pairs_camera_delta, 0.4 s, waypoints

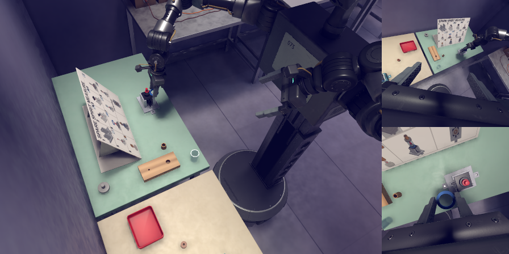R -184 -177 1328, -24 61 76, -34 -78 52, 44. L 207 -88 786, -68 20 70, 19 -88 43, 110. Base. Camera 1162, 6 -57 -82

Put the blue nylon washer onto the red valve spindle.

R: position x=-44 y=-37 z=+37 rotation rx=-0.1 ry=+3.6 rz=+5.5 grip=-6 | L: position x=+0 y=+0 z=+0 | base forward=+0 left=+0 turn_left=+0.0
